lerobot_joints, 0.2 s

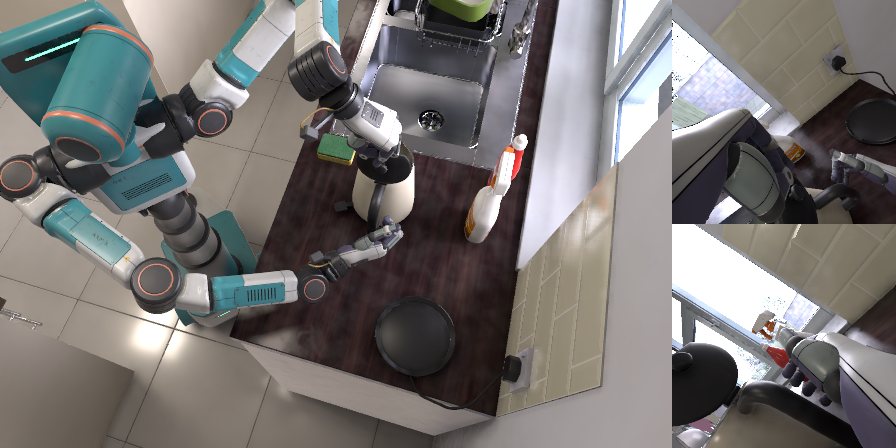R joints 81 -20 -104 51 -142 -33 -37, 408 437 151, -69 70 17, 71 70 0, 0, tips 65 95 79, 22 66 104, 5 68 109, -12 64 104, -30 58 91. L joints 17 125 16 111 98 -88 68, 396 423 360, 0 0 -100, -71 -71 0, 0, tips 21 -45 80, 18 -50 119, 6 -36 86, -9 -32 78, -20 -32 71. Torso joints 377. Camera 814 138 1164, -38 18 -91, 48 88 -3
{"right_j1.pos": 81.4, "right_j2.pos": -19.6, "right_j3.pos": -103.8, "right_j4.pos": 51.4, "right_j5.pos": -142.5, "right_j6.pos": -33.0, "right_j7.pos": -37.0, "right_grip.pos": 0, "right_thumb_x.pos": 64.8, "right_thumb_y.pos": 95.3, "right_thumb_z.pos": 79.4, "right_index_x.pos": 22.3, "right_index_y.pos": 66.4, "right_index_z.pos": 103.8, "right_middle_x.pos": 4.6, "right_middle_y.pos": 68.3, "right_middle_z.pos": 109.5, "right_ring_x.pos": -12.4, "right_ring_y.pos": 63.8, "right_ring_z.pos": 104.3, "right_little_x.pos": -30.1, "right_little_y.pos": 57.7, "right_little_z.pos": 91.3, "left_j1.pos": 16.7, "left_j2.pos": 124.8, "left_j3.pos": 15.6, "left_j4.pos": 110.5, "left_j5.pos": 98.3, "left_j6.pos": -88.5, "left_j7.pos": 67.7, "left_grip.pos": 0, "left_thumb_x.pos": 21.3, "left_thumb_y.pos": -44.7, "left_thumb_z.pos": 79.9, "left_index_x.pos": 17.6, "left_index_y.pos": -50.2, "left_index_z.pos": 119.4, "left_middle_x.pos": 5.9, "left_middle_y.pos": -36.3, "left_middle_z.pos": 86.4, "left_ring_x.pos": -9.0, "left_ring_y.pos": -31.8, "left_ring_z.pos": 77.9, "left_little_x.pos": -19.5, "left_little_y.pos": -32.1, "left_little_z.pos": 71.0, "t1.pos": 377.3}

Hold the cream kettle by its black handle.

{"right_j1.pos": 80.3, "right_j2.pos": -20.1, "right_j3.pos": -102.6, "right_j4.pos": 53.7, "right_j5.pos": -142.0, "right_j6.pos": -30.2, "right_j7.pos": -39.5, "right_grip.pos": 0, "right_thumb_x.pos": 64.8, "right_thumb_y.pos": 95.3, "right_thumb_z.pos": 79.4, "right_index_x.pos": 22.3, "right_index_y.pos": 67.0, "right_index_z.pos": 103.8, "right_middle_x.pos": 4.6, "right_middle_y.pos": 68.4, "right_middle_z.pos": 109.4, "right_ring_x.pos": -12.4, "right_ring_y.pos": 63.9, "right_ring_z.pos": 104.3, "right_little_x.pos": -30.1, "right_little_y.pos": 57.8, "right_little_z.pos": 91.8, "left_j1.pos": 16.7, "left_j2.pos": 124.8, "left_j3.pos": 15.6, "left_j4.pos": 110.5, "left_j5.pos": 98.3, "left_j6.pos": -88.5, "left_j7.pos": 67.7, "left_grip.pos": 0, "left_thumb_x.pos": 21.4, "left_thumb_y.pos": -45.3, "left_thumb_z.pos": 80.5, "left_index_x.pos": 17.4, "left_index_y.pos": -50.0, "left_index_z.pos": 119.5, "left_middle_x.pos": 5.8, "left_middle_y.pos": -36.2, "left_middle_z.pos": 86.5, "left_ring_x.pos": -8.4, "left_ring_y.pos": -31.0, "left_ring_z.pos": 78.5, "left_little_x.pos": -19.2, "left_little_y.pos": -32.2, "left_little_z.pos": 70.9, "t1.pos": 377.4}
